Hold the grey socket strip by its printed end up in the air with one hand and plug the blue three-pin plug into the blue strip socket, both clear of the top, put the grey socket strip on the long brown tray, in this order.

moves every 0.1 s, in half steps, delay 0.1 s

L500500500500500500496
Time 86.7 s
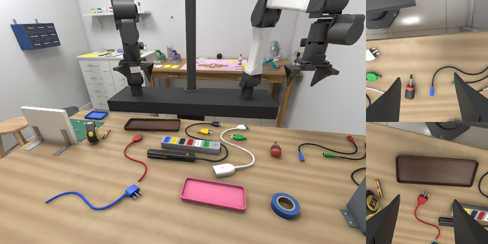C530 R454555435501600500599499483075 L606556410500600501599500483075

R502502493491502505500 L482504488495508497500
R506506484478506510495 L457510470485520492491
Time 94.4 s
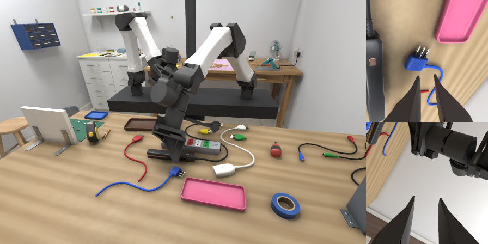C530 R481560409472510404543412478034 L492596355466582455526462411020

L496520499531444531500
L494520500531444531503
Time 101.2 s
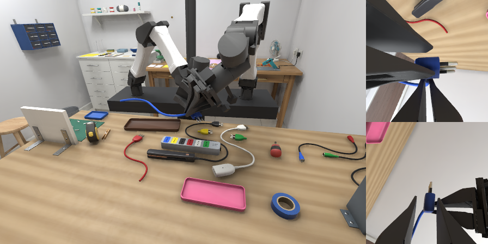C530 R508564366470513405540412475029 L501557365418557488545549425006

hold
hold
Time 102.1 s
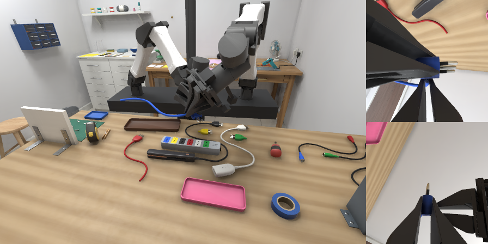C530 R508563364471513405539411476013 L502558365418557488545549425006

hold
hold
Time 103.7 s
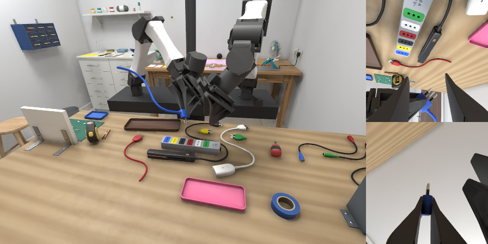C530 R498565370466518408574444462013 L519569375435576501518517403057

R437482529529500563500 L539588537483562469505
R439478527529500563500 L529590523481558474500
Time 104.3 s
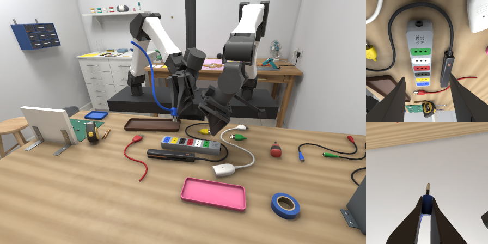C530 R490566375462522410589483458013 L524582380447584511486504401062

L509584518502514491503
hold
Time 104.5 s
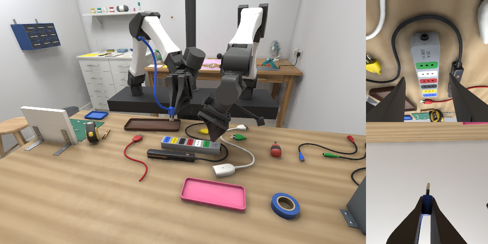C530 R488565376461522411591493458013 L525590383450586514482506402063

hold
hold
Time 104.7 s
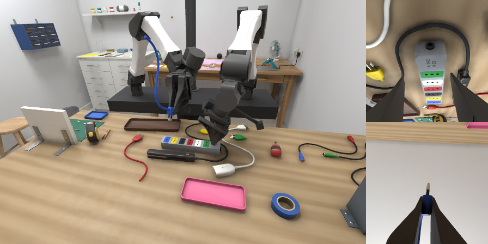C530 R487566376460523411591498459013 L525593383451586515481506402065

hold
hold
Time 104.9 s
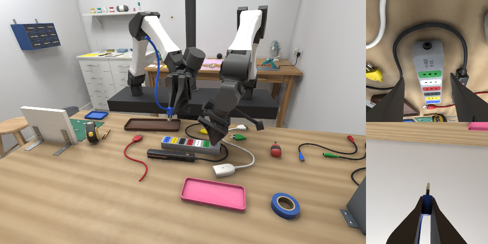C530 R487566376460523411591499459013 L525593383451586514481505402065

hold
L484536496499502502500
L473558493498500509500
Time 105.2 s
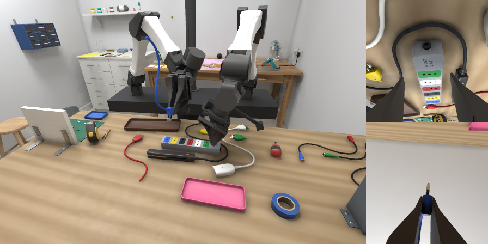C530 R487566376460523411591500459013 L525593382451586514481505402065

L473580501502500508500
L479596516507500504500
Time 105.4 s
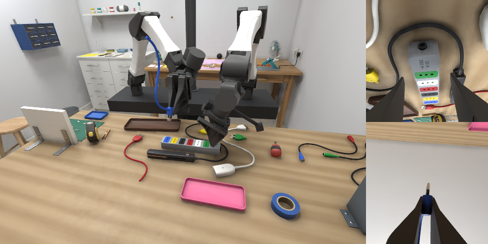C530 R487566376460523411591500459013 L524594381450586512480503402065

L485584523511500503500
L489558520509500502500
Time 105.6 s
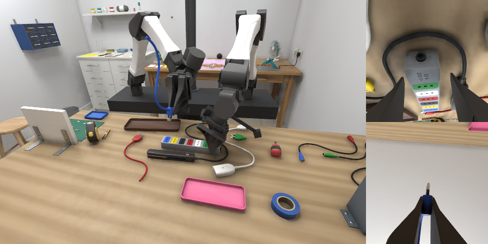C530 R487566376460523411591500459013 L523600382449585514480504402065

hold
hold
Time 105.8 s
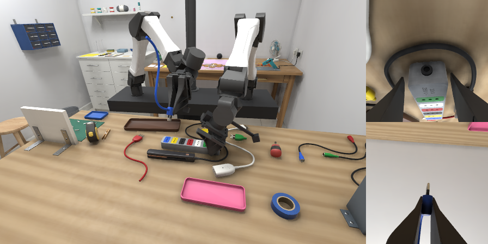C530 R487566376460523411591500459013 L523604383450585515481506402065

hold
hold
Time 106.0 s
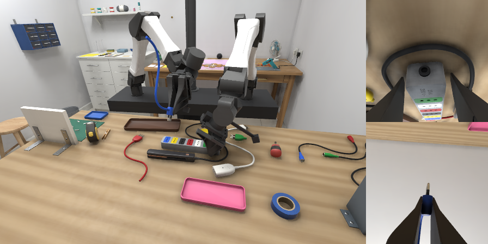C530 R487566376460523411591500459013 L523604382449585514481505402065

L491514513507500502460
L492514515507500502460
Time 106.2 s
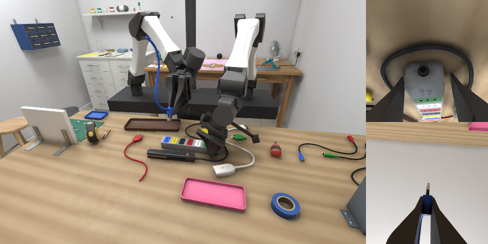C530 R487566376460523411591500459013 L523604382449585514481504402059

L492514515507500502460
L491516513507500502490
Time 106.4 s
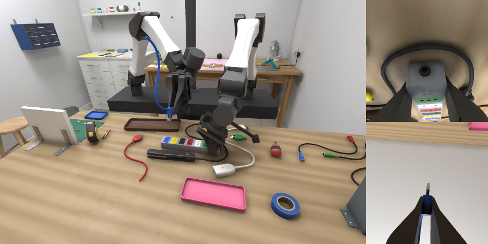C530 R487566376460523411591500459013 L523604382449585514481505402044

R487462499 L492508515507500502490
R492470500496504501500 L493476514505502503490
R498478499497504503500 L495436512
R502486499499502504500 L491392498496506509500
R506492498 L489352476487510514500
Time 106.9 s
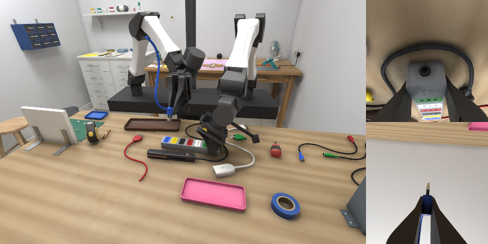C530 R487566377460523411591500459013 L523603383450585515481506402045

R512494497501498504500 L483330436467510523500
R517496495501498504500 L482326403450510530500
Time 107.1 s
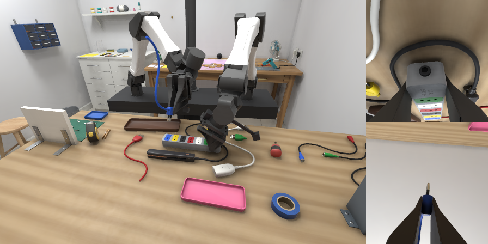C530 R488566377461523411591500460013 L524598383451585517480508402045

R525496493501496504500 L496350385442510532500
R533498491503494503500 L515386378440510531500
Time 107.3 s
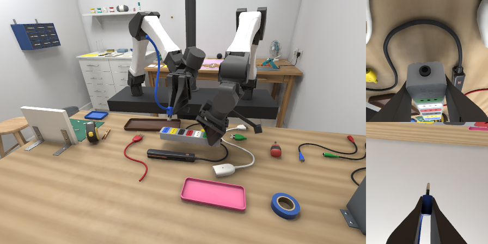C530 R488565377461523411592500460013 L523590378448585511478499403045

R537500492503492503500 L524428367439514527500
R539506492503490505500 L523456355434518524500
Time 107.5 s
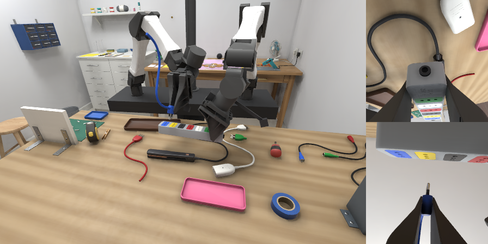C530 R489564376461523411592499460013 L524583372444583503477488403045

R539506492503490505500 L520458350432518523500
R541506489503490505500 L516454359435518520500
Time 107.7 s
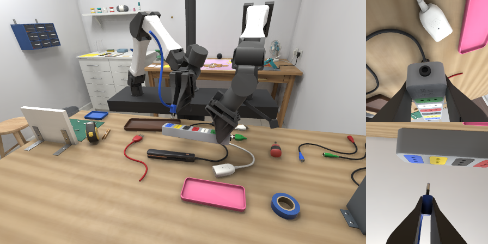C530 R491563375463522410592499462013 L529581362442581493476474406045

R542502487503490503500 L517448400448516516500
R542498489 L518438443462512512500
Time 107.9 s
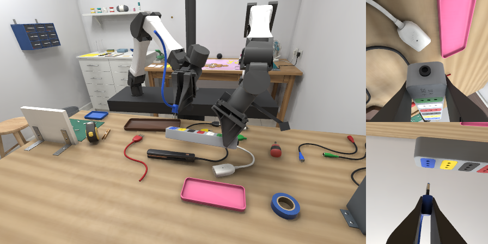C530 R493563375463522410593500462013 L531580356440579486475465410045

R542498489502490501500 L515426479472510512500
R541500491 L510416499
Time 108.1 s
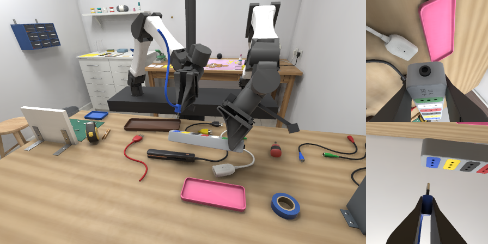C530 R495563374465522409593500464013 L534579351439577481474457414045

R533504493503492503500 L504416507
R526510497 L498420507
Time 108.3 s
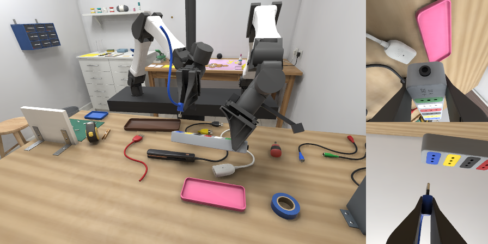C530 R497561373466521409593498465013 L535578350439577479473455415045

L495434503487506512500
hold
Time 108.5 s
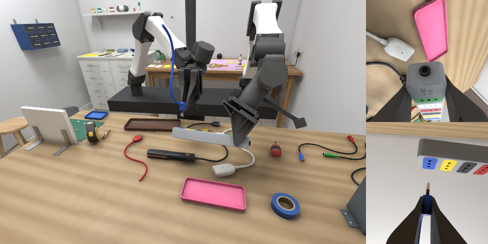C530 R499561373467521408594498465013 L536573351438575477472452417045

hold
hold
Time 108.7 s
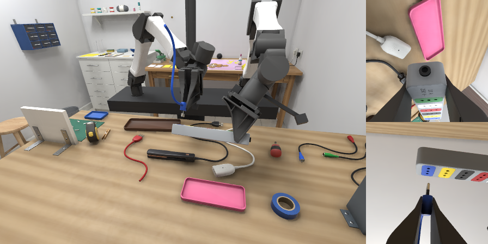C530 R499561373467521408594499466013 L536572351438575477472451417045

R508514485499500496500
R503516474495502489500
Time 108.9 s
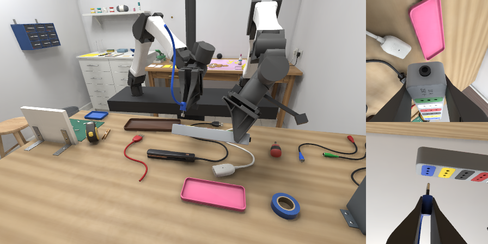C530 R499561373467521408594499466013 L536572351438575477472452417045

R497520468494506487500
R496524464494506485500
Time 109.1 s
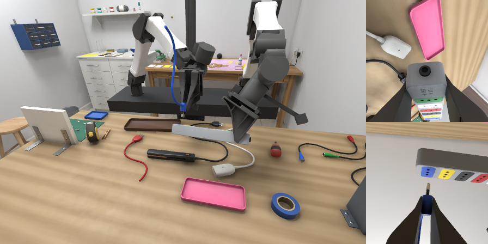C530 R498562373466522408594499465013 L536572351438575477472452417045

hold
hold
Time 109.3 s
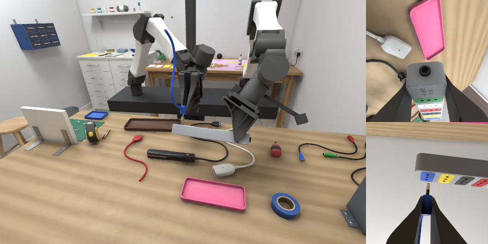C530 R497564371465522409593497463013 L536572351438575477472452417045

hold
hold
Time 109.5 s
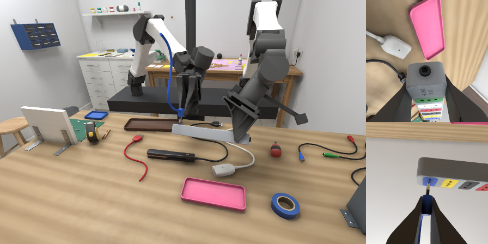C530 R496565370464522409592496462013 L536572351438575477472452417045

hold
hold
R508496492495502491500 L488464495488506508500
